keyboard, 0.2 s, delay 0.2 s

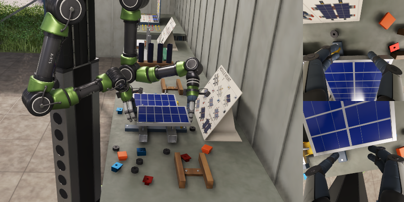R -53 720 1443, 33 94 1, -9 4 -100, 71, tips 0 -45 146, 12 43 147, -12 43 147. L 224 715 1450, 2 100 -1, -10 -1 -100, 70, tips 0 45 146, 12 -43 147, -12 -43 147. Base. Camera 845, 2 41 91, 100 -5 0

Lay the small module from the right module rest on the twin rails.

R> a6 f3 w13 x15 L> a6 f2 w13 x1
